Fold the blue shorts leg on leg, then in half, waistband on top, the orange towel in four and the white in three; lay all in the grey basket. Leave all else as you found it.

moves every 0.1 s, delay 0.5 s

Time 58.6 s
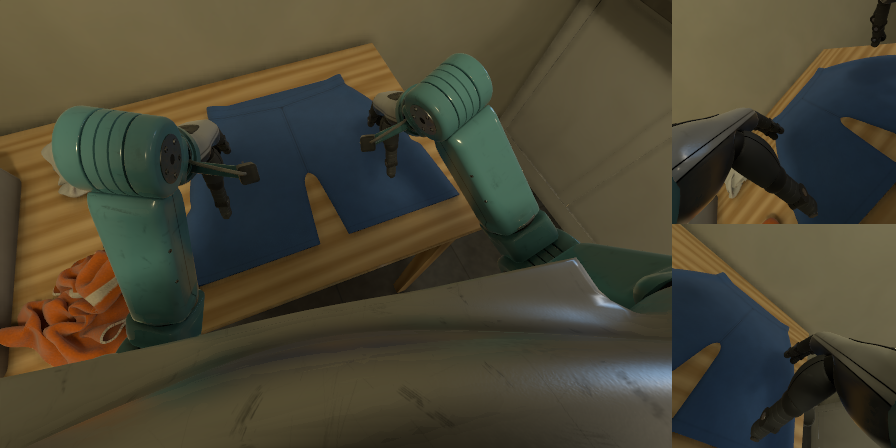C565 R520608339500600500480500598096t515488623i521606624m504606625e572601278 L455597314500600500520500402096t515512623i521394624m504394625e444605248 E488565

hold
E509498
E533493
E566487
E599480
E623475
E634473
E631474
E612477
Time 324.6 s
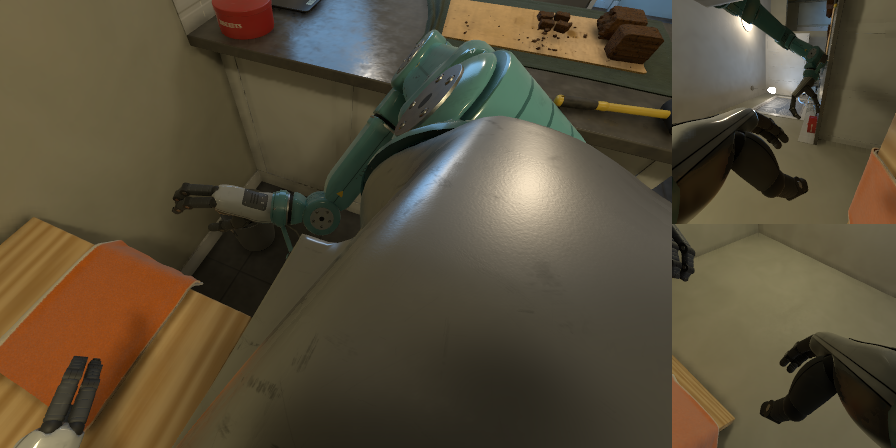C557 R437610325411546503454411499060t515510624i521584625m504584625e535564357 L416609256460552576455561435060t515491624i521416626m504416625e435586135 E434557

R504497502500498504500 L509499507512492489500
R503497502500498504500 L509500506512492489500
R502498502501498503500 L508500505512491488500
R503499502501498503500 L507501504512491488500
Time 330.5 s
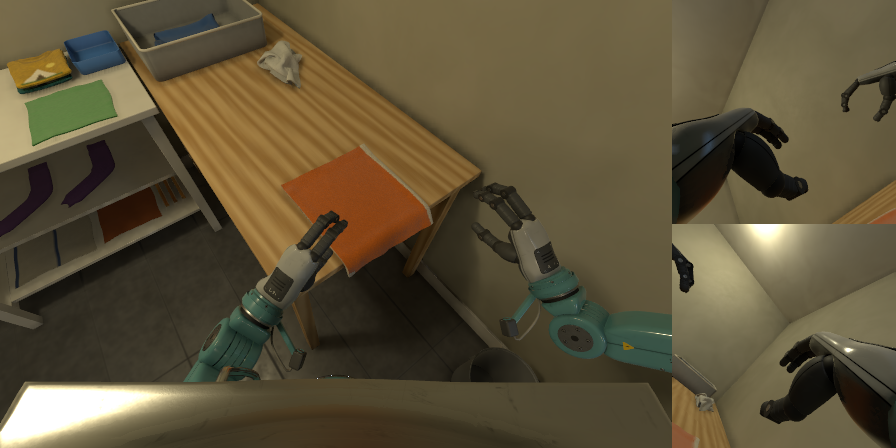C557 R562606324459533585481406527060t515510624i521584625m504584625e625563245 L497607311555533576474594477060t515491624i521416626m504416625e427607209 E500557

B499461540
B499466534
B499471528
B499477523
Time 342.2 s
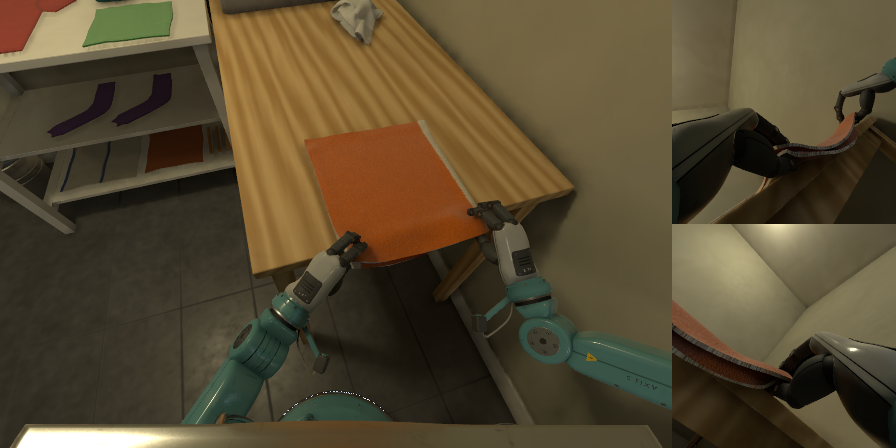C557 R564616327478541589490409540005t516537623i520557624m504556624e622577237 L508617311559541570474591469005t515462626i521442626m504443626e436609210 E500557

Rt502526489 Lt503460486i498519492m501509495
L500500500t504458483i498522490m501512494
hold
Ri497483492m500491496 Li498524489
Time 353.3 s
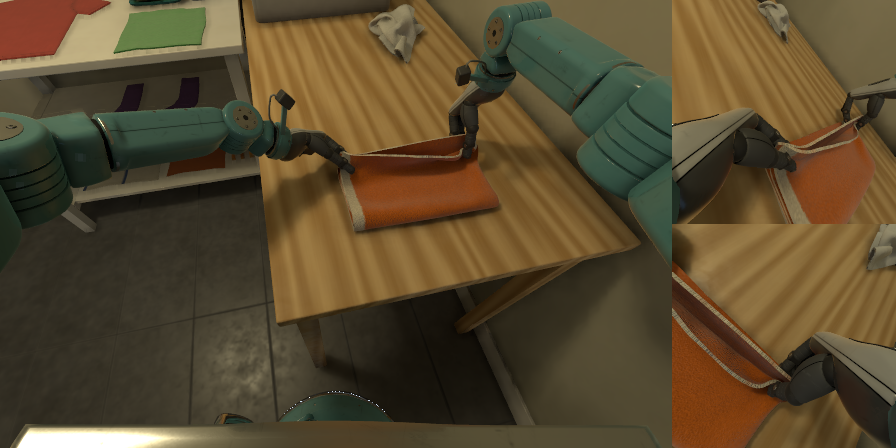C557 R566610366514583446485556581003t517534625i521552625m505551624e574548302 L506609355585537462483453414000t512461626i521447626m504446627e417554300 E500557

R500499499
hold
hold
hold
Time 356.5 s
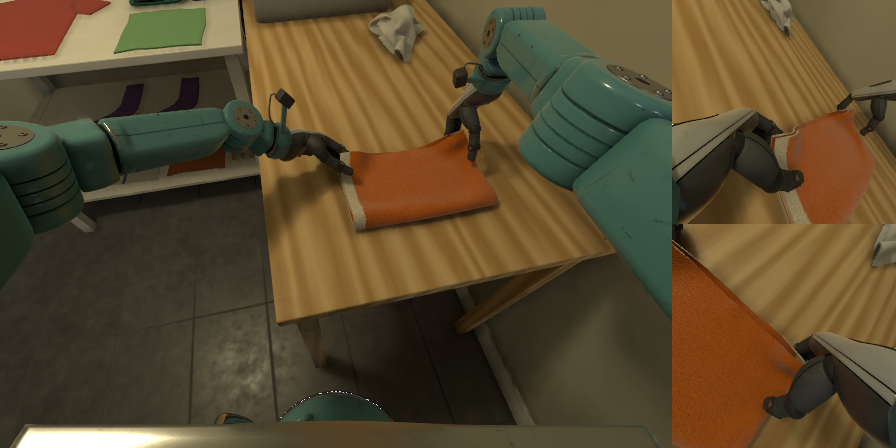C557 R566611366515582444485557581046t515516624i521577625m504577625e557545304 L505610356585536461483450415040t515481624i521425626m504425625e418557300 E500557

R500484500 L490496507m501500500e498501499
R500483500 L491493504502500500500e495496499
R500484500 L492490502504500501500
R500484500 L493486501505500501500
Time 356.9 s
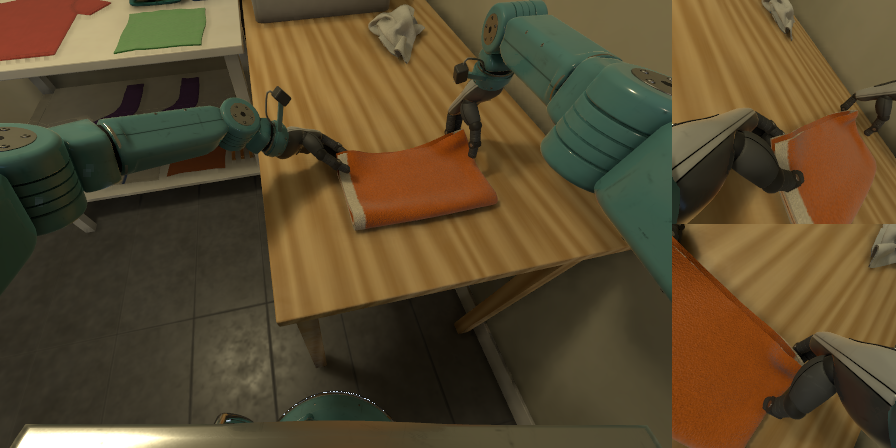C557 R566609367515582444486557581048t515516624i521579625m504578625e564546304 L503610358585536461483450415040t515481624i521425626m504426625e418557300 E500557

R500485500 L493483501505500501500
R500486500 L493481501505500501500
R500487500 L494481500505500501500
R500490500 L495483500504500501500
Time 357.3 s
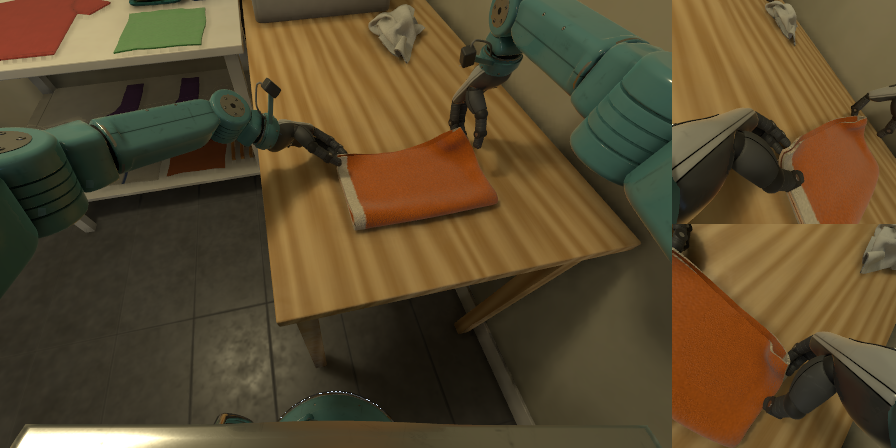C557 R566602367514582444485557581046t515516624i521578625m504577625e570543304 L499608361585536462483451415040t515481624i521425626m504426625e417558299 E500557

R500492500 L496487500504500501500
L498493500
L500497500
hold
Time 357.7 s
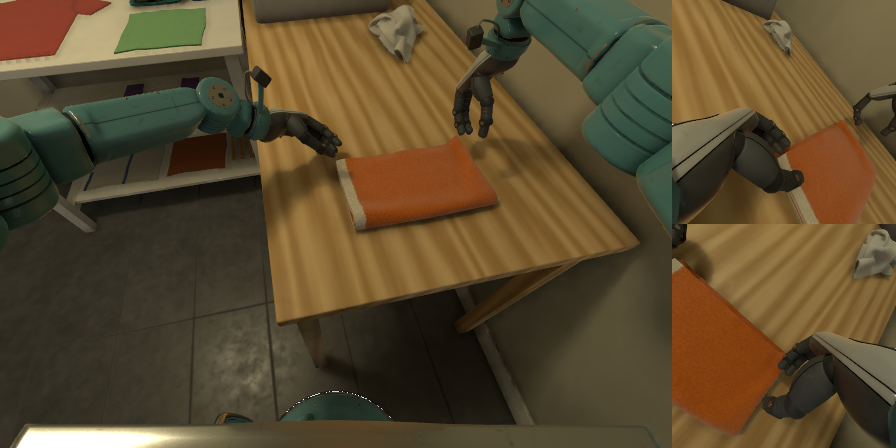C557 R566596367514582445485557581046t515516624i521578625m504577625e571540304 L496602361584541465484457411040t515481624i521425626m504426625e412553298 E500557

hold
R500500498503500501500t500502500i500498500m500498500 L503499496503501505500t500501500i500499500m500499500
R501500493506500501500t500505500i500497500 L506499491505501509500
R503500489508500502500t500502500i500498500 L508498488506501511500
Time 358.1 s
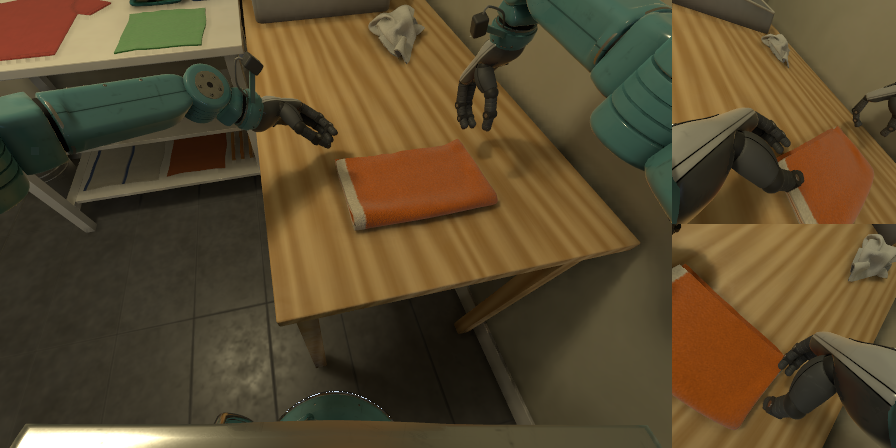C557 R566593367514582445485557581046t515516624i521578625m504577625e571539304 L495597361584543467484462409040t515481624i521425626m504426625e408549298 E500557

R502501487508499503500t500505500i500496500m500498500 L509498486507501512500
R500501487507499503500t500499500i500499500m499500500 L510499485507501512500e514455506
R501501486507500503500i500501500 L511499484506501512500
R501502485507500502500i500502500m500501500 L512500483506501512500
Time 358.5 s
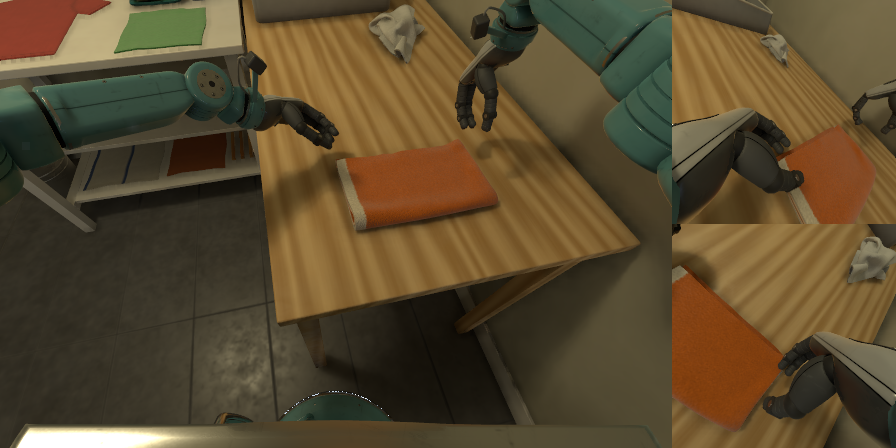C557 R566593366514583447485555582045t515517624i521577625m504576625e575539303 L496596360582548468485464408041t515481624i521425626m504426625e409548298 E500557

R501502485508499502500i500501500 L511500482506501511500e541447500
R501503487506499502500 L507501483504501509500e527466498
R501502490504500502500 L505501487503501507500e506492499
R500502492503500501500 L505501491503500506500e497502500
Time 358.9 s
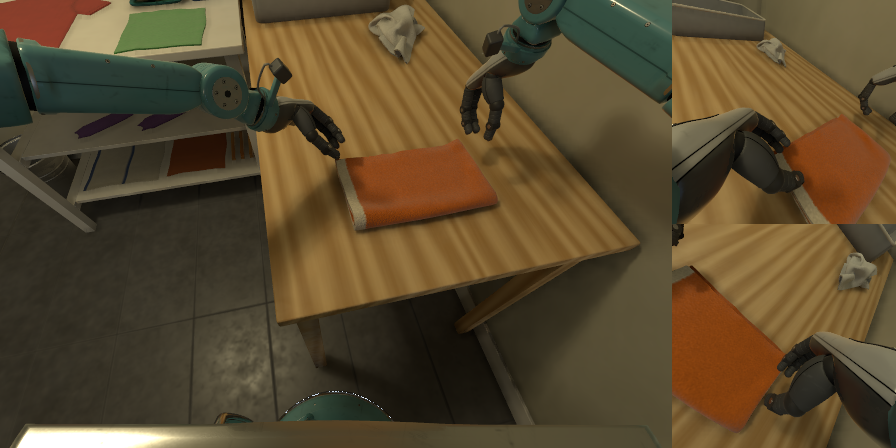C557 R566593361512589457483545588039t515520624i521574625m504575625e593542296 L499597354572564472490470405042t515481624i521425626m504425625e411533300 E500557

R500502492504500501500 L507501492503500506500e499504501
R501502489505500502500 L510500487505500508500e500506502
R502504486507499502500 L512501483506501510500e501506502
R501505485507499502500 L512501482506501511500e506506503
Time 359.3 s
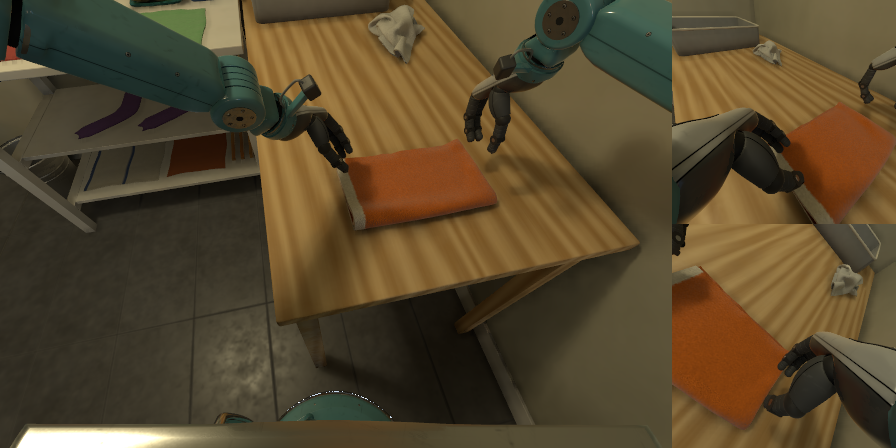C557 R567594356510594466481535592042t515518624i521575625m504575625e604545289 L502597347561576476492477403042t515481624i521425626m504425625e424513300 E500557

R501505484507500502500 L512501482506501512500e514502503
R502507485507500503500 L512503482506501512500e516501503
R502506486508499503500 L512502484507501511500e517502503
R501506487508499502500 L511503484507501511500e518507504
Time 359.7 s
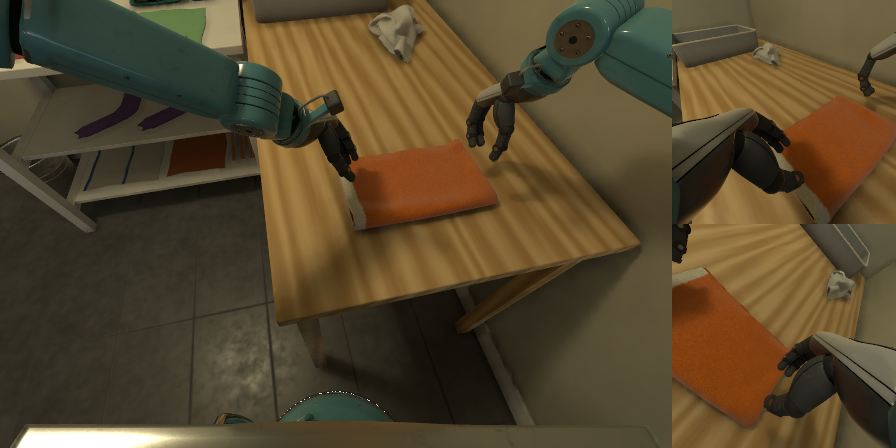C557 R567595352508596473480528594042t515518624i521575625m504575625e609545284 L506597343553583481494482402042t515481624i521425626m504425625e423514301 E500557

R501506488507500502500 L510504485506501512500e519509504
R501510489507500502500 L509507487506501512500e521511504
R501513489507500502500 L509511487506501512500e523512503
R501517489507499502500 L510516487506501511500e525517503
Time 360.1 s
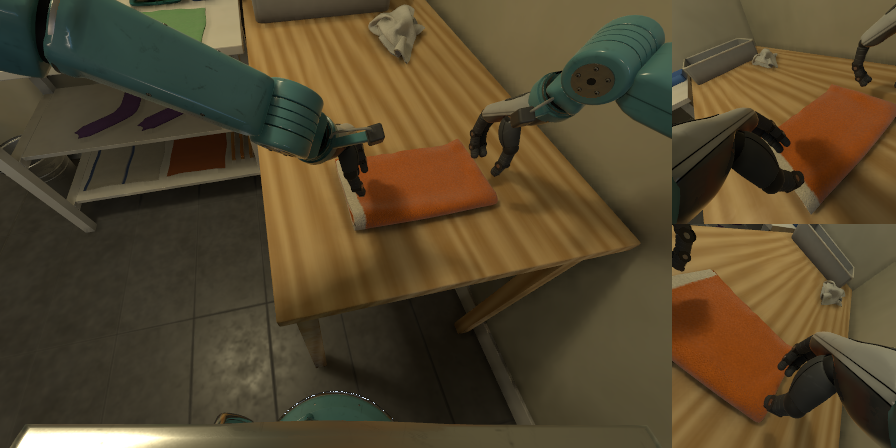C557 R568598346505599484479517596042t515518624i521575625m504575625e617547276 L510599336537592489495490401042t515481624i521425626m504425625e428516302 E500557

R501518490508499502500 L510519488506501511500e525522503
R500519492508499502500 L507520490506501512500e524524502
R500516494507500502500 L505516494506501511500e519523501
R500513496504500502500 L503513496504501506500e511519500
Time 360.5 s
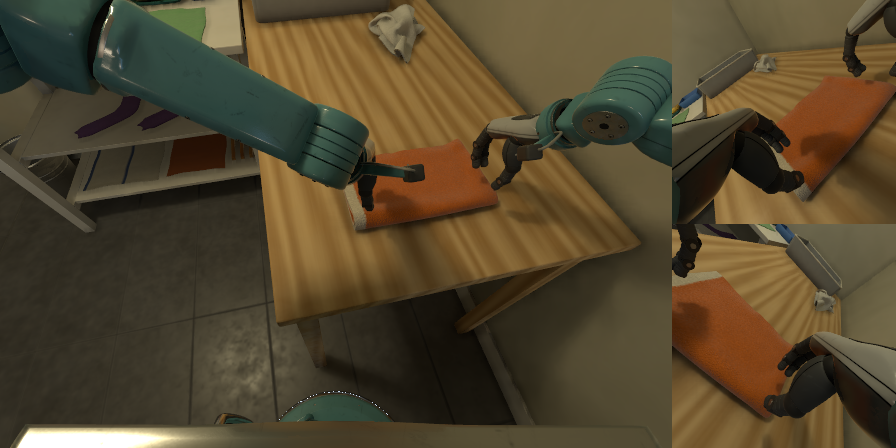C557 R568601341502600495478505597042t515518624i521575625m504576625e622548268 L513601330521598498494499400042t515481624i521425626m504425625e436519303 E500557

R500511498 L501511499e504516500
R500509501 L500509500e498514501
R500508500 L500509500500500500500e498515501
R500507500 L499508500e498513500
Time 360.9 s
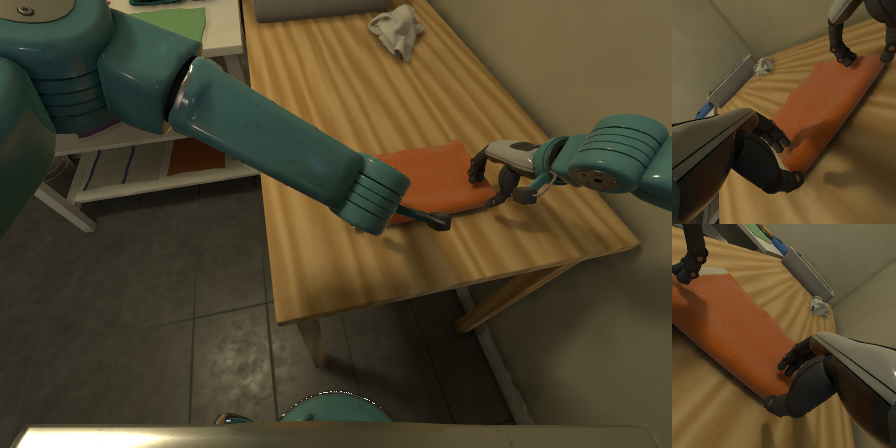C557 R568609338499600506477494597042t515518624i521575625m504576625e625551261 L516609326504600506492507401042t515481624i521425626m504425625e446527304 E500557

R500506500 L500506500e497512500
R500506500 L500505500e497512500
L500505501e497511500
R501504500 L499504500m499499500
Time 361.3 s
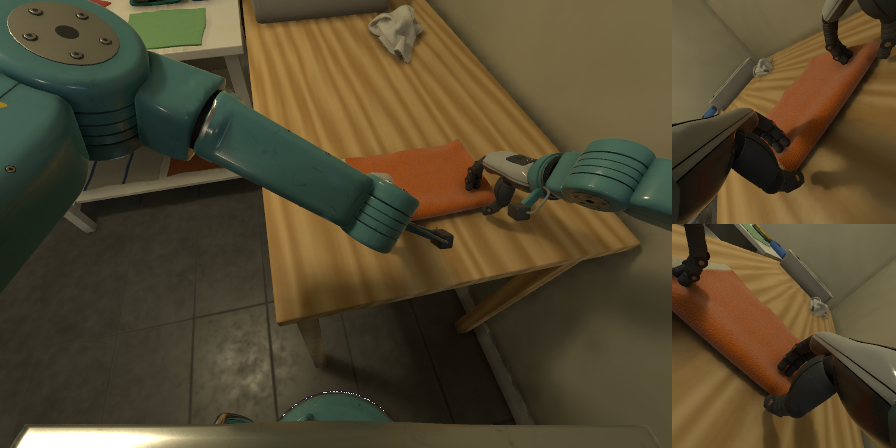C557 R568613337498600508477491597042t515518624i521575625m504575625e626552259 L517613325501600509491509401042t515481624i521424626m504425625e449534305 E500557

hold
hold
Li501500499
Rt500502500i500498500m500498501 Lt500497500i500503500m500501501
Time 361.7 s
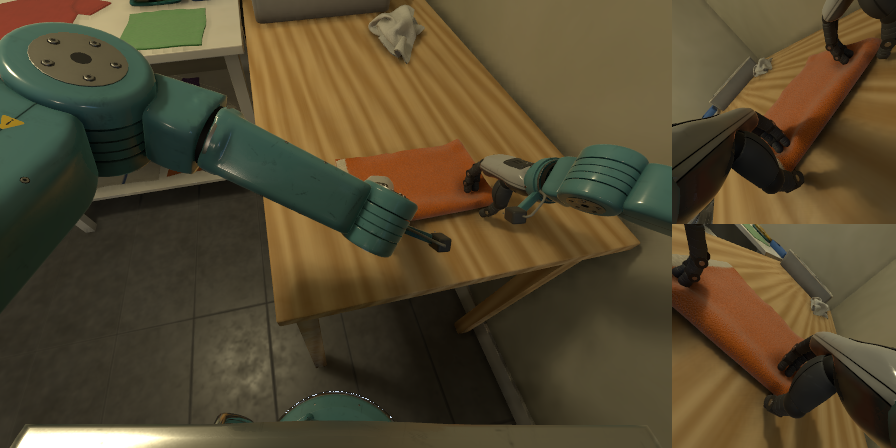C557 R568615338498600509477491597041t515518624i521575625m504575625e626554260 L517615326501600509492509401041t515481624i521425626m504425625e447540305 E500557

R500503500501500500500t500505500i500496500m500496500 L500503501501500500500t500495500i500505500m500504501
R500503501503500500500i500496500 L500503501503500500500i500504500
R500503501503500501500t500504500i500496500m500495500 L500503500503500500500t500496500i500505500m500504500
R500503500503500501500t500504500i500496500 L500503500503500500500t500496500i500505500m500505500e499509499
R500503500i500496500m500496500 L500503501502500500500m500505500e497512499
R500502501t500503500i500496500m500496500 Lt500496500i500505500m500505500e497510500
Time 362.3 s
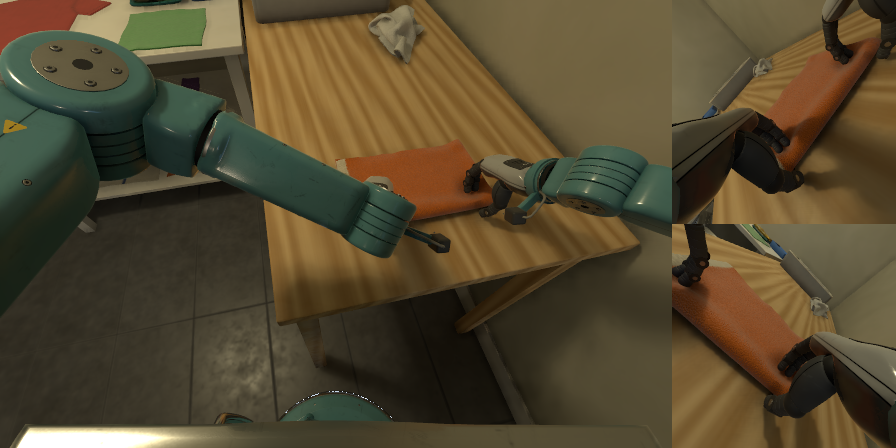C557 R568615338498600509477490597041t515519624i521575625m504575625e626554259 L517615326501600510491510401041t515481624i521425625m504425625e447541305 E500557

Rt500504500i500495500m500496500 L499502501t500496500i500506500m500505500
R500502501i500495500m500496500 L499503501t500496500i500506500m500505500
R500502501t500504500i500495500m500495500 L500503501t500496500i500506500m500505500
R500503502t500505500i500494500m500495500 L500503501t500496500i500507500m500506500
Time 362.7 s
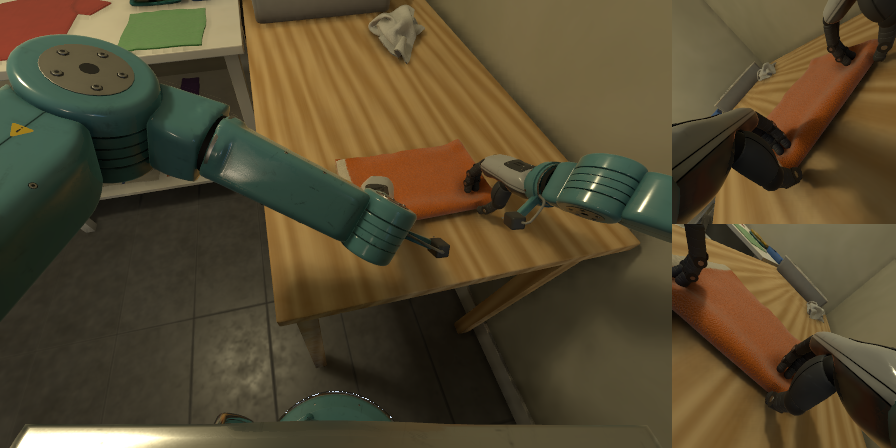C557 R568615339496599515477485596032t515524624i521571625m504570625e626554258 L517615326501599515492515402031t515476624i521429625m504430625e447542305 E500557

R500503502500500500500i500493500m500495500 Lt500496500i500507500m500506500
R500503502t500506500i500493500m500495500 L500503501t500495500i500508499m500506499
Rt500501499i500492499m500494500 L500503501t500494500i500504499m500501499
R500503502i500491499m500494500 L500503501t499497499i500505499m500503499
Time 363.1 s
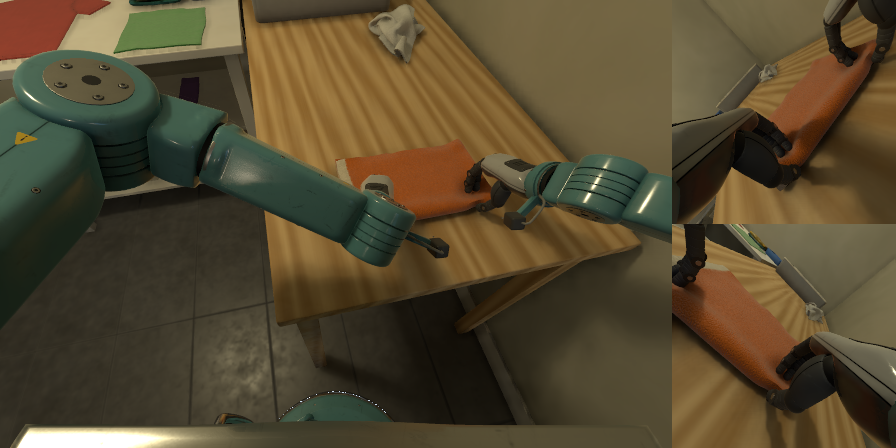C557 R568614339496599516477484596025t515527624i521567626m504567625e626554258 L517614327502599516492517402022t515471624i521434626m504435626e446544305 E500557

R500503502i500495499m500493499 L499503501t500486496i499512497m500506498
Rm500493499 L499503502t501476491i499518493m501510496
Rt500503500m500493499 Lt502469487i499522490m501512495
Ri500496499m500499499
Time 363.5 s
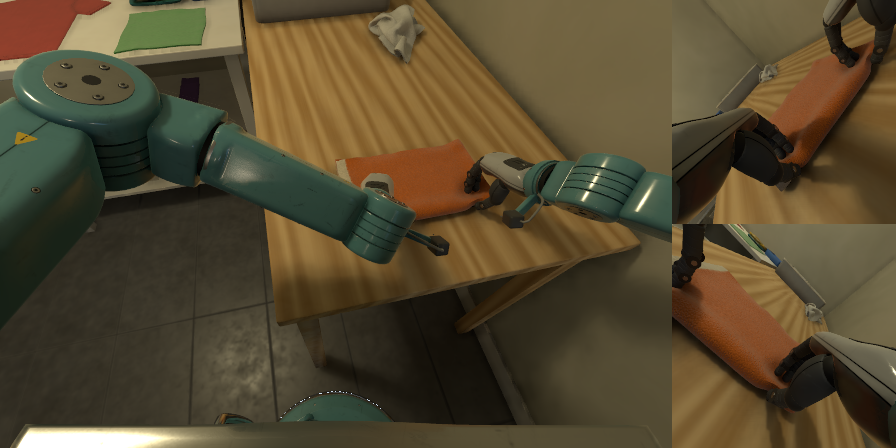C557 R567614340496599516477483596022t515527625i521563627m504564626e626555259 L517614328501599517492517402018t516471625i521438627m504437626e446544305 E500557

Rt501514497i499489497m500495498 Li498517492
Rt502526493i499482494m500492496 Li496516493
R501503500t504533488i498478491m501489495
Rm501490495
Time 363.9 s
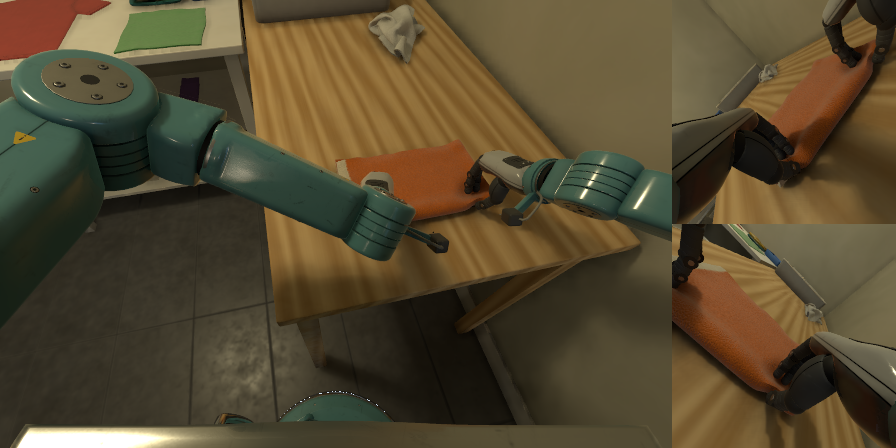C557 R567614341496599516477483596020t515524625i521559626m504559626e626555259 L517614329502599516492516402009t517466624i521443626m504440625e446544305 E500557

R501504500t503524490m500490495 Lt501476489i500518492m500509496
Rm500490496
R501503500t502524490i496485493 L500503500
R501499501500500500500t502525490i496484493m501489496 L500499500501500500500t499475489i493515494m500509497
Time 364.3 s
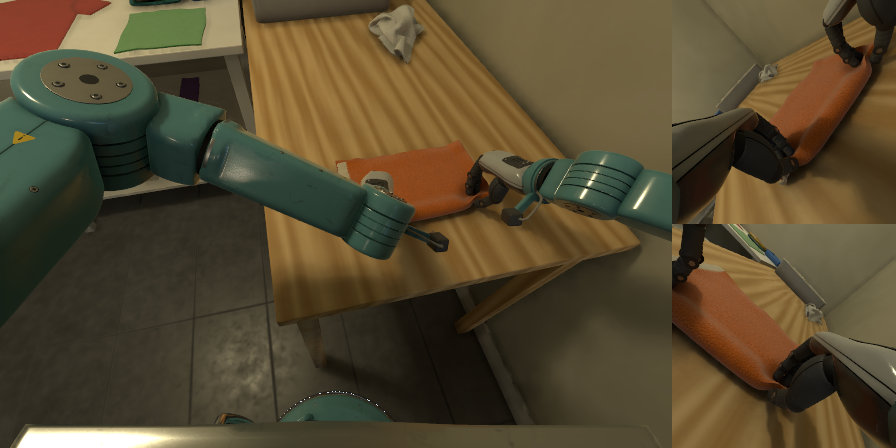C557 R567614341496599516477483596008t515531624i521553625m504557625e625555259 L517614329502599516492516402004t517462623i519445625m505442624e446544305 E500557

R501494502502501500500 L499494502503500500500i492514494
R501488505504501501500t504526490i499483492 L499488504504500500500t499474489
R500483507504500501500i500482492m500490496 L498483506504500500500t500474489i493516493m501509496
R499479508504500501500t504527489 L498480508504500500500t501474489i495518492
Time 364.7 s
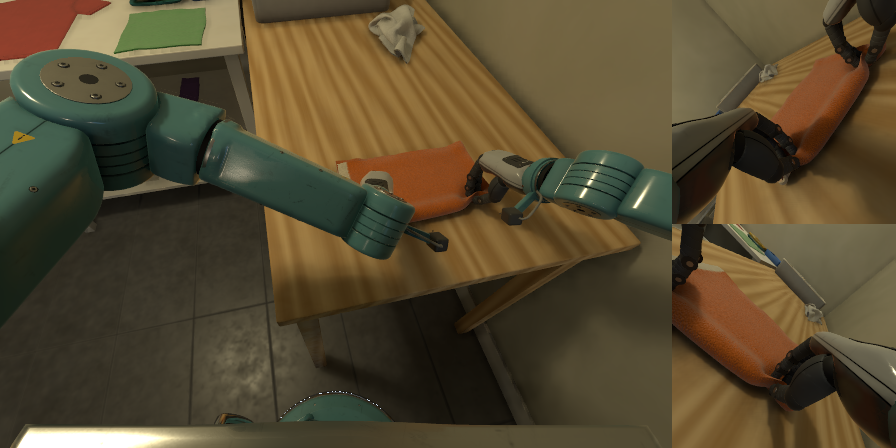C557 R567614341496599516477483596003t516534623i524550624m504555625e626555259 L517614329502599516492516402003t519463623i528448624m504443624e446544305 E500557

R498478509504500501500t504528489m500489495 L497479509504500500500
R498478510504500501500i497482491 L497478510504500500500i496519491m500509496e497484500
R498478511504500501500 L497478511504500500500t504474488
R498479513505500501500t503529488m499489494 L497479513505500500500i502521491
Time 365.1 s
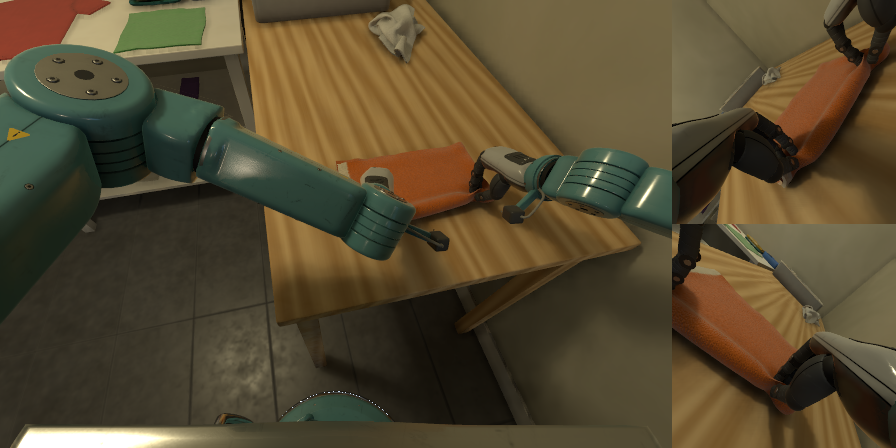C557 R567611342495598519477480595002t514534623i519549625m505552625e626554259 L517611330502598520492520402002t518462623i525447625m504444625e445543305 E500557

R497480516507500501500 L497480516506501499500
R496480519508501502500i497481491 L496480520507501499500
R496480521507501502500 L495480522508500500500
R496479522507501501500m499488494 L495479522508500500500t504473488e494489500
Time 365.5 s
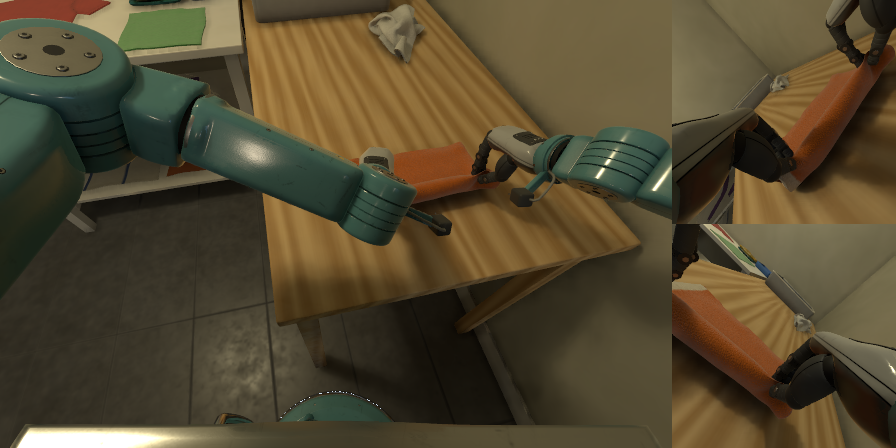C557 R566601346494597525478474594001t515534624i522548625m506552626e626552260 L515601334502596526492526404001t515461623i519445626m504446624e443536305 E500557

R496479520507500501500t504531487 L495479520507501499500e494486499
R497478516507500502500i497481490 L496479516507501499500
R498477511507501502500m501489494 L497477512507500499500m501509496
R499477506507501501500 L498477507506500500500i500521490
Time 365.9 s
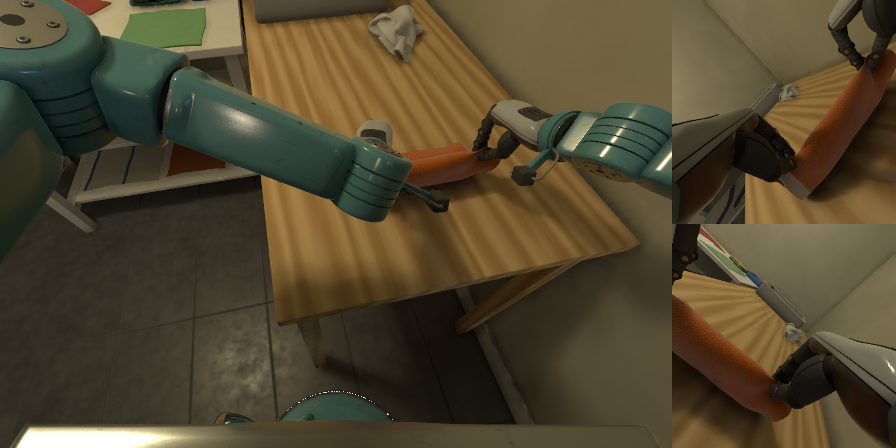C557 R565594353492594533479466592001t515534624i521548625m506552626e625552262 L514594341503594533491534406001t515462623i519446626m504446624e441533305 E500557

R499475503506500501500 L499476504505501500500
R500473501505500501500 L499473502505501499500
R500472500505500501500 L499471502505500499500e498483497
R500471500505500501500 L499470502505500500500
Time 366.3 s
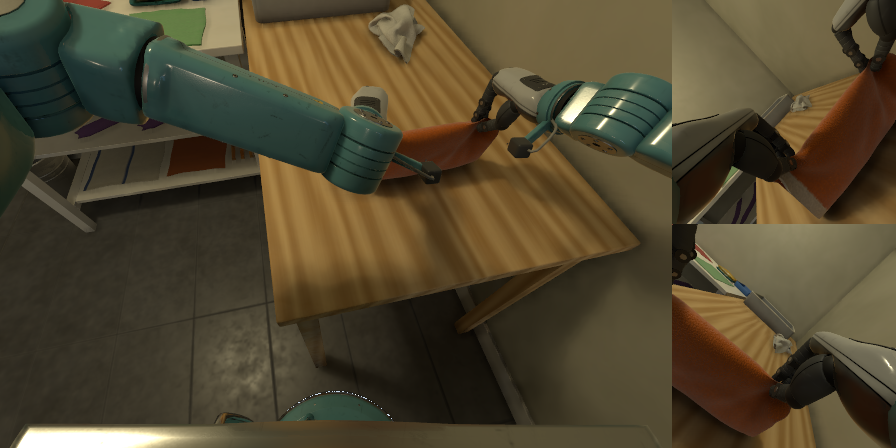C557 R563585361490590542480457588000t515534624i521548625m503550625e623552266 L512585349504590543491543410000t515461624i519446626m504446625e439528305 E500557

R501470500504501501500 L500470501505500500500
R500469500504501501500 L500470501505500499500
R500470501505500501500 L500471501505500499500
R500472500505500501500 L499472501505501500500e497486496
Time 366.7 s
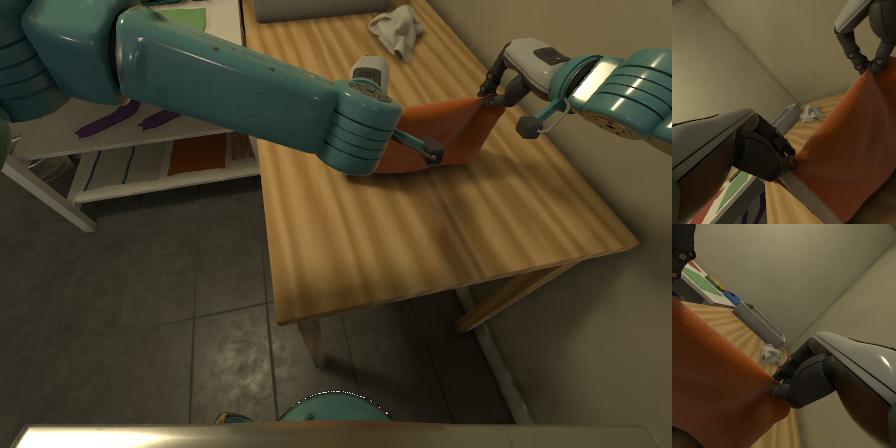C557 R563574363489586550482449584000t515534624i521548625m503550625e623551266 L512574352505586550491551414000t515461624i521446626m505446625e436524304 E500557

R500473500505500501500e501491501 L499473501505501500500e497484496
R500477500505500501500e501491500 L499476501505500500500e498487496
R500479500505500501500 L500478500505500499500e499490496
R500483499505501501500 L500483499505500499500
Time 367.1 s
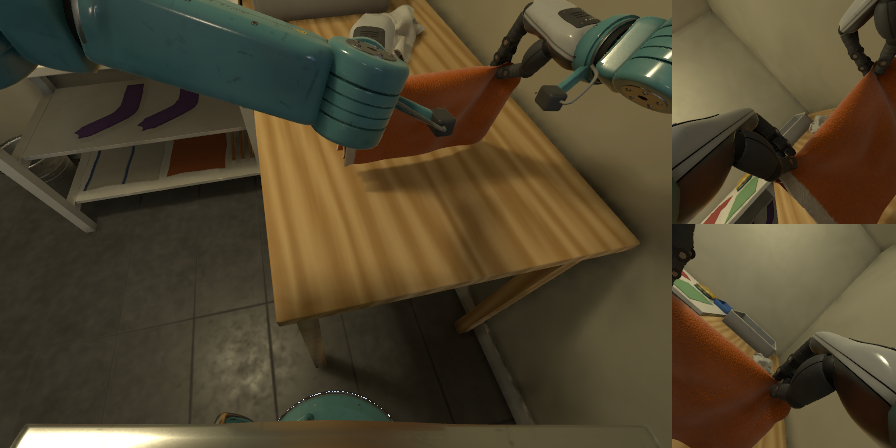C557 R563561364489582555483443581000t515534624i522548625m503550625e624548266 L512561353506582556491557418000t515461624i521446626m505446625e435517303 E500557

R500486500504501501500 L500487500504500499500
R500493500503500501500 L500493500503500500500
hold
hold
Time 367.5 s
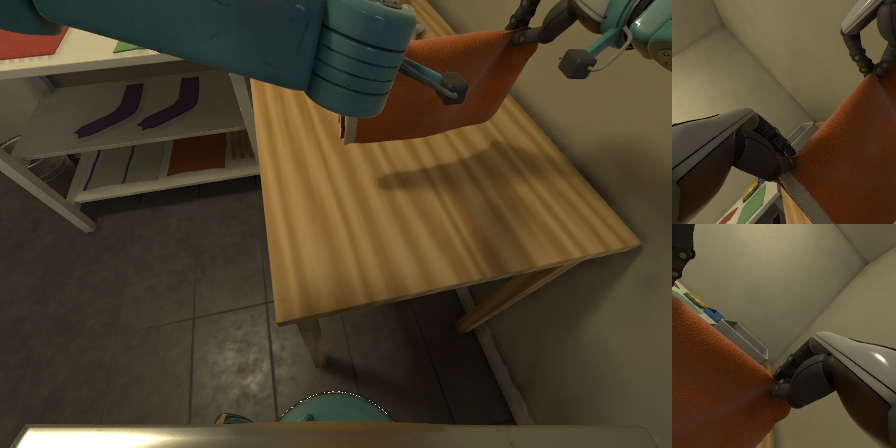C557 R563549364487578561484438576000t515534624i522549625m503550626e624544266 L511549353507578562491562422000t515461624i521446626m505446625e434511301 E500557

L500500500
hold
hold
hold
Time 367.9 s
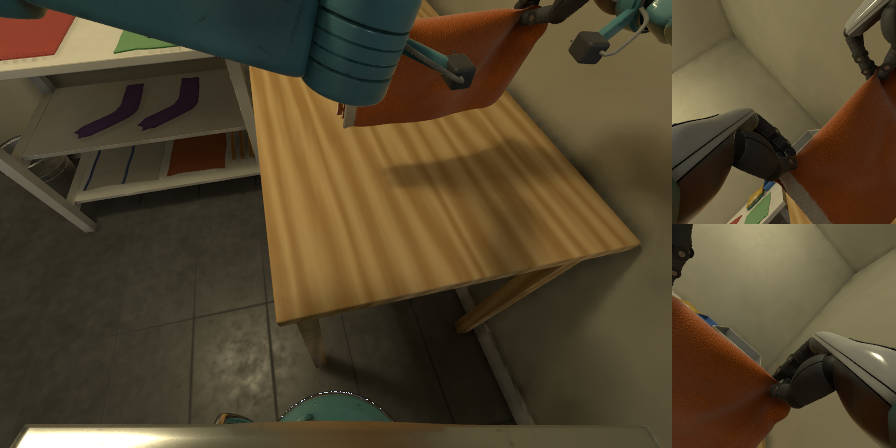C557 R563544364487574566485433573000t515534624i522549625m503550626e624544266 L511544353508574567492567426000t515461624i521446626m505446625e434509300 E500557

hold
hold
hold
hold
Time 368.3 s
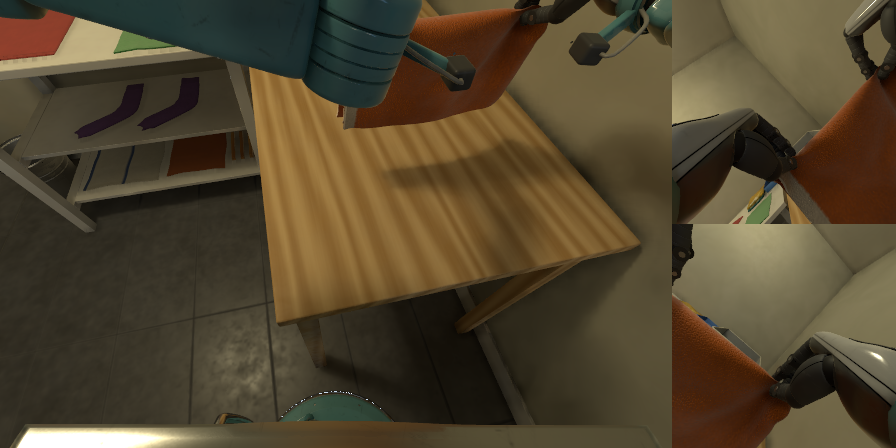C557 R563544364487574566485433573000t515534624i522549625m503550626e624544266 L511544353507574567491567426000t515461624i521446626m505446625e434509300 E500557

hold
hold
hold
hold
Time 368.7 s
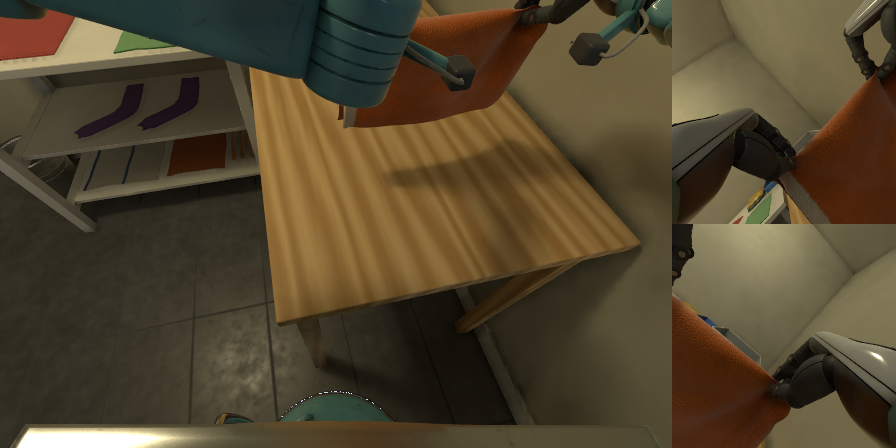C557 R563544364487574566485433573000t515534624i522549625m503550626e624544266 L511544353507574567491567426000t515461624i521446626m505446625e434509300 E500557

hold
hold
hold
hold
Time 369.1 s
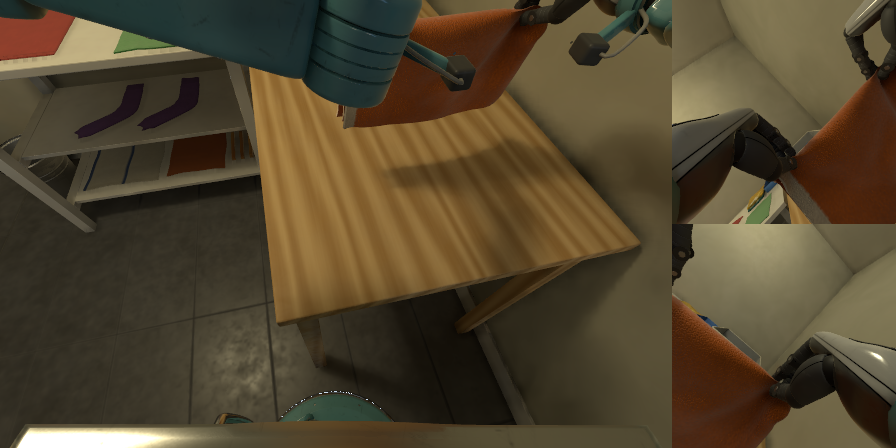C557 R563544364487574566485433573000t515534624i522549625m503550626e624544266 L511544353507574567491567426000t515461624i521446626m505446625e434509300 E500557

hold
hold
hold
hold
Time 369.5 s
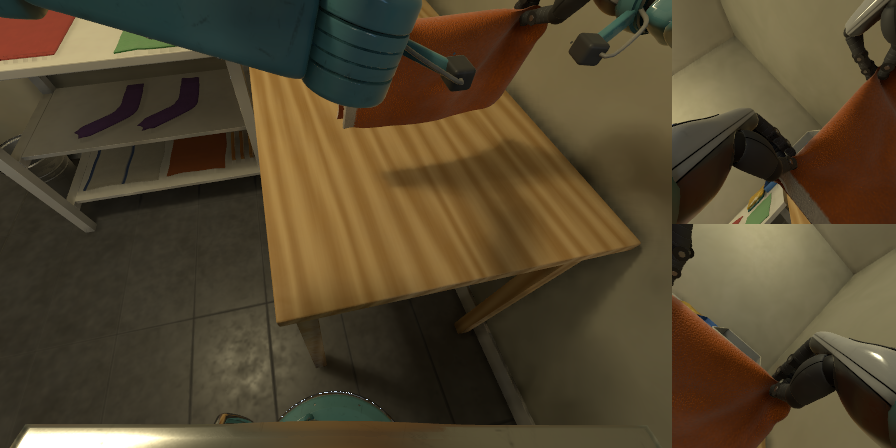C557 R563544364487574566485433573000t515534624i522549625m503550626e624544266 L511544353507574567491567426000t515461624i521446626m505446625e434509300 E500557

hold
hold
hold
hold
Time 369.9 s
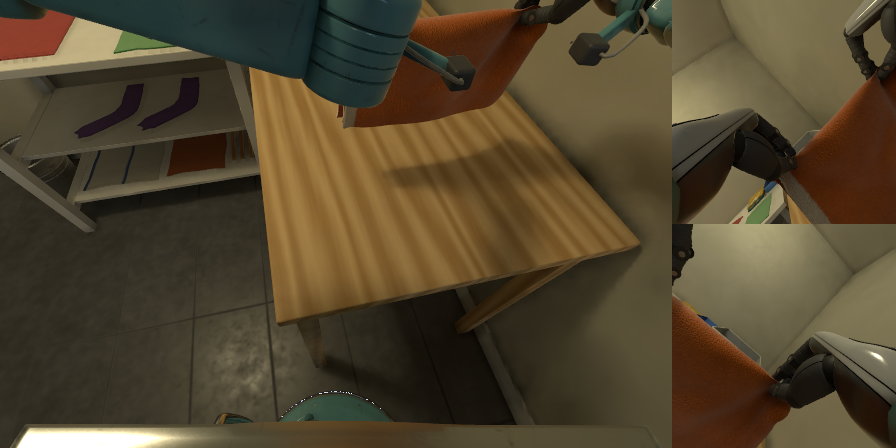C557 R563544364487574566485433573000t515534624i522549625m503550626e624544266 L511544353507574567491567426000t515461624i521446626m505446625e434509300 E500557

hold
hold
E499498
E493483
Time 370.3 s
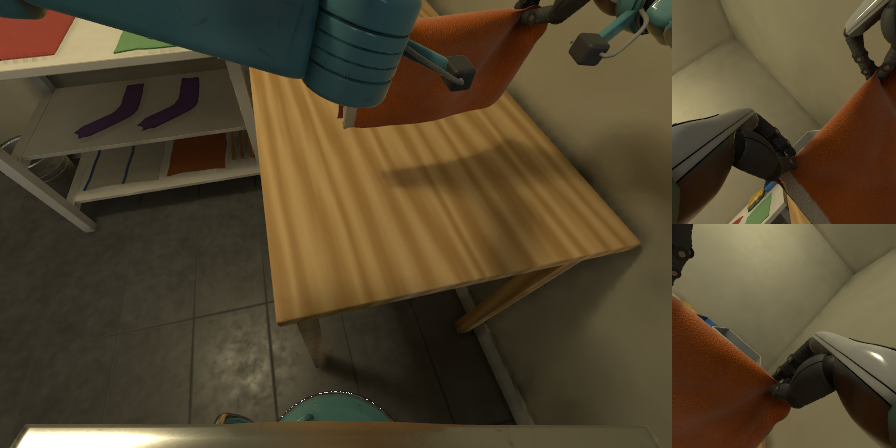C557 R563544364487574566485433573000t515534624i522549625m503550626e624544266 L511544353507574567491567426000t515461624i521446626m505446625e434509300 E500557

E485460
E479441
E479440
E485459
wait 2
